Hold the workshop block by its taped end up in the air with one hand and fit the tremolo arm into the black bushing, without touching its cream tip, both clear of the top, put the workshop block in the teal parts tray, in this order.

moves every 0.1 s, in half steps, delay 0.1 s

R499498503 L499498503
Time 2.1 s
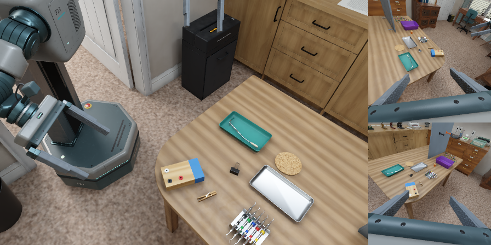C551 R442648340576562483481497402128e334668339 L515642473500566425409469473128e480648581

Re509506500
Re521516500
R497496502e531526503 L497498502
Re539532504
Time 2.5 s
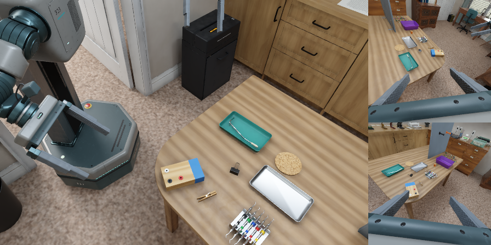C551 R442648340576562483481497402128e335669339 L516642473500566425409469473128e480648581

Re544534505
Re547534506
R499498503e549532505
Re550532507
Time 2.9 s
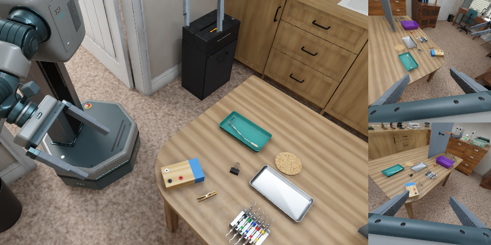C551 R442648340576562483481497402128e341674340 L515642473500566425409469473128e480648581

Re552532508
Re555530508
Re556530510
Re559530511
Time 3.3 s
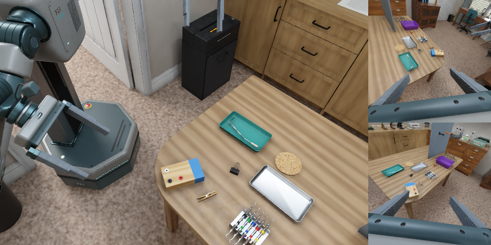C551 R442648340576562483481497402128e349679341 L515642473500566425409469473128e480648581

R499498503500500500476e557526512 L498498501500500500460
R502500503500504500500e536514507 L500502500500500500460
R506502503502508499500e507500501 L503506496499500498460
R513506507504516500500e483484491 L506512490499498498460
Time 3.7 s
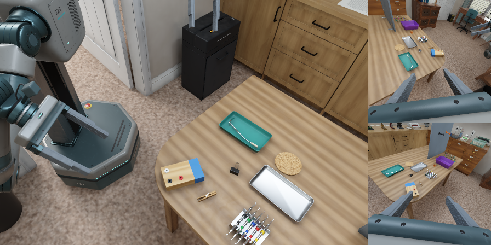C551 R443648340576562483480497402104e358683343 L516642473500566425409469473088e480648581

R520512507507522501500e471470484 L508518486501496497460
R530516509509530500500e480464481 L513528479503496496469
R537522509512538500500 L518536474502496495500
R543526511513544499500 L519542469502494495500
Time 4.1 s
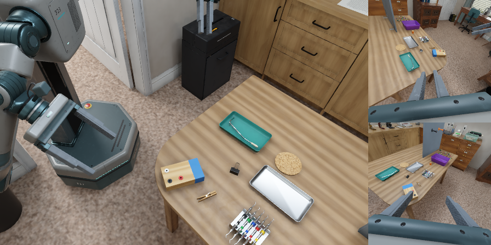C551 R446651341573563476468501405104e355680341 L517645470502566425409471472024e480650580

R544528514513548499500 L522542465502494495500
R545528516515548498500 L522544465502494495500
R544528514515548498500 L522544465501494493500
R542528513515546498500 L521544468501494493500
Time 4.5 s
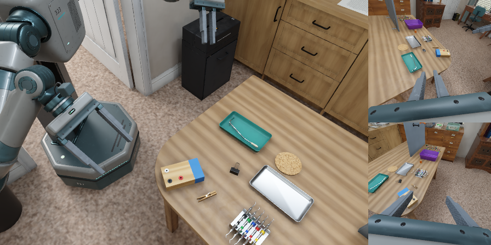C551 R454656342565566462444508417104e358671337 L521652464506567426409473469024e480652576

R539528513513546499500e555428476 L519540469502494495500
R536526512513544499500e567442485 L519538469502494495500
R536526512513542499500e587472500 L517538470502494495500
R536524512513542499500e592488506 L518536471502494495500
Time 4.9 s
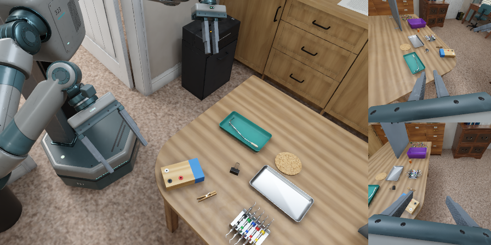C551 R461661344554569452425514435104e366659333 L525659459510567427409477466024e480655572

R536524515512540500500e588480506 L517536472502494495500
R536522515511538499500e574456502 L517534472502494495500
R534520516511536499500e563438497 L518532474502494495500
R531522515511536499500e559432499 L516532475502494495500
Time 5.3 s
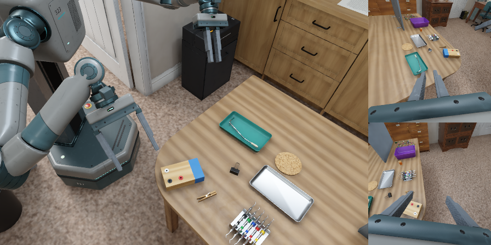C551 R467665346543573446413518454104e380656333 L528665454514568428410479463024e480658568

R530522513512538500500e556430498 L515532473502496495500
R533526514513540499500e563430506 L517536472502496495500
R537526516513542499500e568434511 L520540470502494495500
R537528518513546499500e577438519 L521542468502494495500
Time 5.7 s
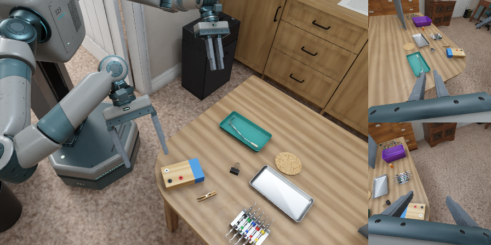C551 R473669348531576443405520475104e389645333 L531671449518568429410482460024e480660565

R540528519514548501500e579448523 L522542465502494495500
R540528519516548500500e580458529 L522542465502494495500
R542530522515548498500e580468533 L522542465501494493500
R542530522515548498500e579472536 L520544466501492493500
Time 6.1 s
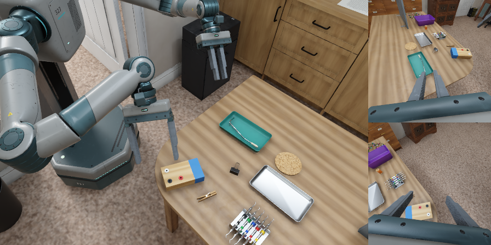C551 R479674350516581444402521503104e401636336 L534678443522568430411485457024e479662560

R543530524515550498500e579474539 L520544466502492492500
R543530524515550498500e574474539 L522546465
R544530526515550498500e573472542 L524542464502494495500
R544532526514548501500e570468544 L522544465502494495500e493506467
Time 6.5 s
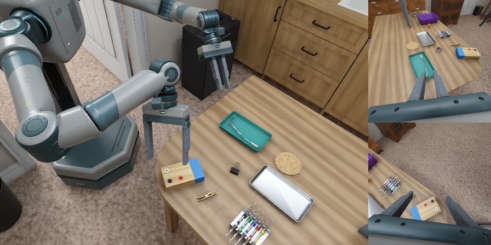C551 R486680354501586449407519531104e413631342 L538686437527568432412489454024e479666554

R544534526516548500500e569466546 L522544465502492492500e492514456
R544536526515548498500e565470546 L522544465502492492500
R546538525515550498500e564482549 L522544465
R546540525515550498500e566498553 L522544465502494495500
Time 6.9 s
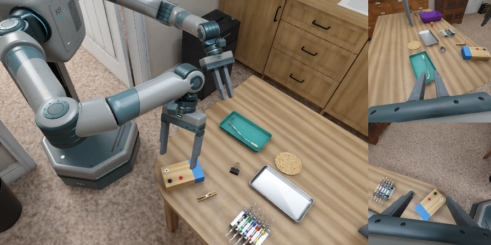C551 R494686358487590458419515557104e424626349 L542693431531568434413492451024e478667548

R547540527515550498500 L522544465502494495500
R548542528515548498500 L522542465502492492500
R547542527513548499500 L522540465502492492500
R545544528513548499500 L520542466
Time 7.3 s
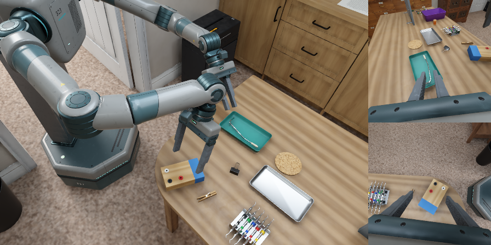C551 R502693361477593471438509578104e434627357 L546701425536568436415495448024e476670540

R545544528512546498500 L519542469502494495500
R541538525512542498500 L518536471502494495500
R535532522511536499500 L515530478502494495500
R526524518508528498500 L511520483
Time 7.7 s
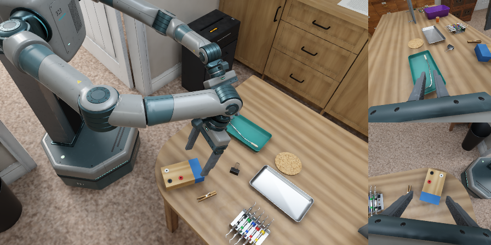C551 R509700365471595484459503591104e442631365 L549707420539568438416498445024e475671533

R517516514503518498500 L508516489
R509508509502510499500 L503508494501498497500
hold
hold
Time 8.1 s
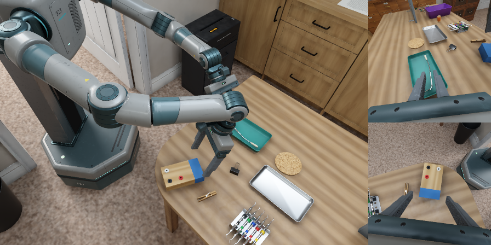C551 R512703367470595490469500595104e446634370 L551710418541567439417500444024e474671529

hold
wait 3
R497496502 L497496502
R495494503 L495494503
L496494505
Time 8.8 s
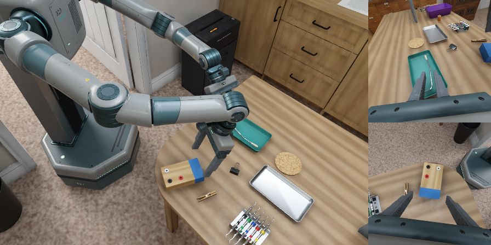C551 R512703367470595490469500595104e447634371 L551710418542567439417500444024e473671529

R496494505
hold
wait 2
R494508501 L502504495
R491520500 L507512487
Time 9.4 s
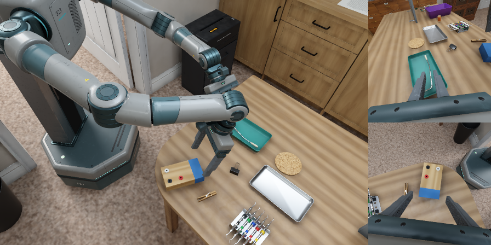C551 R512702367470595490469500595104e446634371 L550710418542567439417500444024e474671529

R485540497500502500500 L515526473
R482552496 L522534465
R479556496 L523536462
R482550496 L519532469
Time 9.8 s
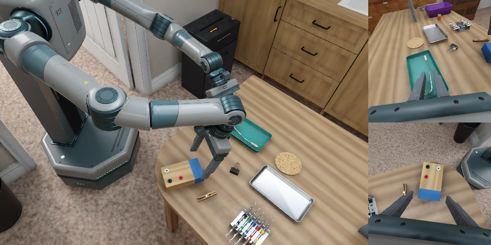C551 R511708367470595491470500595104e445636369 L553714414541567439417500444024e472670523

R486536499 L513522479
R488524500 L509514488
L504506495
L499502498
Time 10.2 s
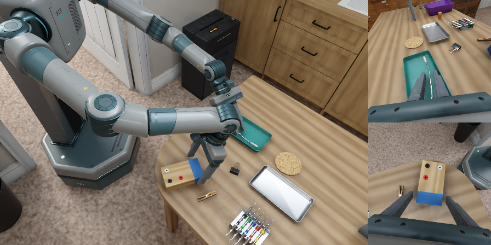C551 R508715366470595491470500595104e443640368 L556719410541567439417500444024e470668514

hold
hold
hold
R499498503499500498460 L497498504497500499476
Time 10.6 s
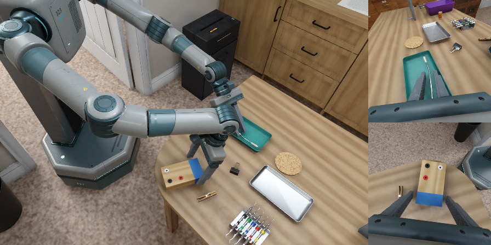C551 R508716366470595491470500595104e443641367 L556719409542567439417500444024e469667513

R499498503499500498460
R497498504500500500460
R497496502500500500490 L497496502500500500500
R497496502500500500490
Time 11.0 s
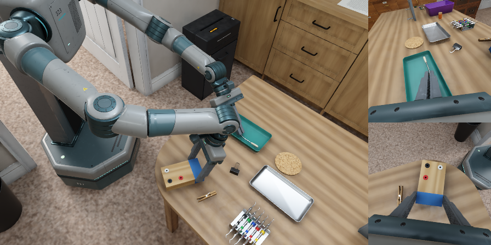C551 R508716366471595491470500595080e443641367 L556719409542567438417500444003e469668513

R497496502500500500490
R498494501 L495494503
R498486501500498500500 L496490505
R497474504500494500500 L497482504
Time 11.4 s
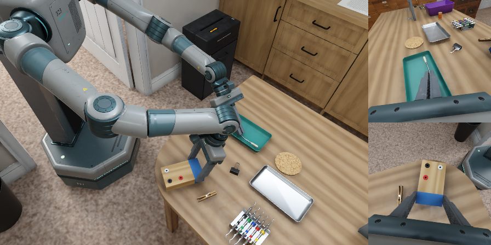C551 R508716366471595491470500595080e443641367 L556719409542567438417500444003e469667513

R497458504500490500500 L497470504498500501500
R495448507500484500500 L495460503497498502500
R493442513498476501500 L495450503495498503500
R493446520498468501500 L493444504493498504500
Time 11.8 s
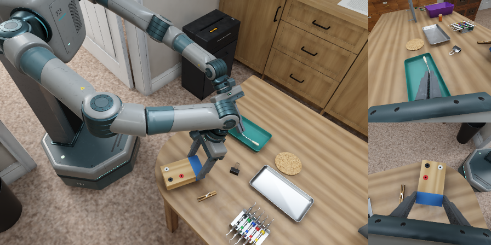C551 R508710366472595489464500593080e442638366 L556715409542567438418499443003e470667514

R492452527499462503500 L491440505489498504500
R491460533499456503500 L489438509485496506500
R491464537499452503500 L486438512481494511500
R491466537500452500500 L483436511477494513500
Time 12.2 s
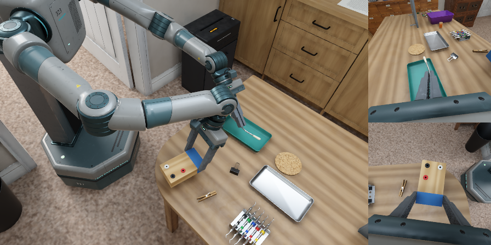C551 R507704370474595483445500584080e441634364 L555706410541564435419493442003e472666518

R491466537500452500500 L484436513476492514500
R491468537500452500500 L483436511475492512500
R492466539499450503500 L484436513475492512500
R492466539499450503500 L484436513473494513500
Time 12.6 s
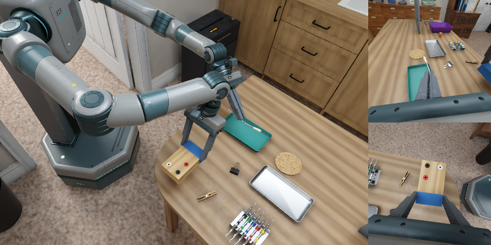C551 R506699376480595477425501566080e439631362 L553697411540558429422480440003e474668525

R492466539499450503500 L484436516474494515500
R492468539500452500500 L483434514474492515500
R492466539500452500500 L484434513476492514500
R492466539500452500500 L484434513475492512500
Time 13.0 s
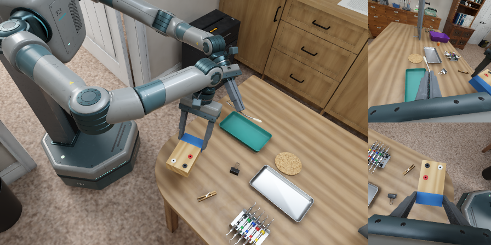C551 R505694382487595472410500543080e438629361 L551687413538551423427465441003e474670531

R491466542498450501500e496480497 L484434513475492512500
R491468542498450501500e497478499 L485436515475492512500e493518516
R493466541498450501500 L484434513475492512500
R493468541498450501500 L484438513474492515500
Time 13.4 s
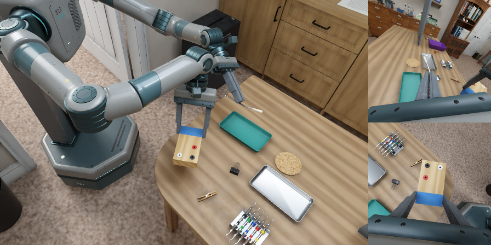C551 R504690388496595469401501516080e437625360 L549677415539542418432453443003e474672535

R493466541498452501500 L485438515474492515500
R493468541498452501500 L485440515474492515500
R493468541500452500500 L486442517475492512500
R493468541500450500500 L485444515475492512500
